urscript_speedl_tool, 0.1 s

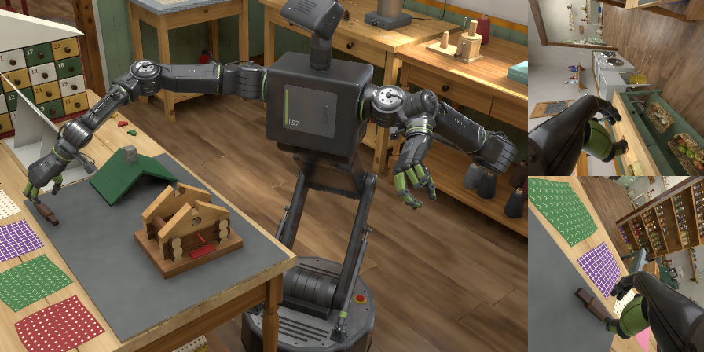R -629 956 1386, -27 92 28, -73 0 -69, 38, tips 15 20 124, 24 73 125, 7 74 125, -10 40 66, -21 39 60. L 359 738 1062, 42 71 -57, 81 0 59, 35, tips 15 -22 124, 24 -72 126, 6 -72 125, -10 -40 66, -21 -39 59. Base. Camera 1049, 0 54 84, 100 0 0

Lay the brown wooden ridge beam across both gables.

speedl(in_tool([-0.026, 0.012, 0.077, 0.02, -0.01, 0.07]), a=5) # right
rq_move(154) # right
set_thumb([0.000, 0.000, 0.000]) # right
set_index([0.000, 0.000, 0.000]) # right
set_middle([0.000, 0.000, 0.000]) # right
set_ring([0.000, 0.000, 0.000]) # right
set_little([0.000, 0.000, 0.000]) # right
speedl(in_tool([0.000, 0.000, 0.000, 0.00, 0.00, 0.00]), a=5) # left
rq_move(162) # left
set_thumb([0.000, 0.000, 0.000]) # left
set_index([0.000, 0.000, 0.000]) # left
set_middle([0.000, 0.000, 0.000]) # left
set_ring([0.000, 0.000, 0.000]) # left
set_little([0.000, 0.000, 0.000]) # left
set_base([0.000, 0.000, 0.00])
